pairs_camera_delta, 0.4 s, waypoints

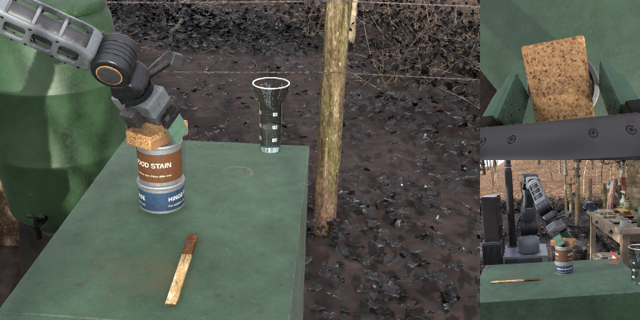R -154 -63 1391, 33 58 74, 80 24 -55, 84. Camera 1561, 0 -92 -40

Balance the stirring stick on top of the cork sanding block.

position x=-2 y=-24 z=-21 rotation rx=-0.2 ry=-0.2 rz=-0.1 grip=-3
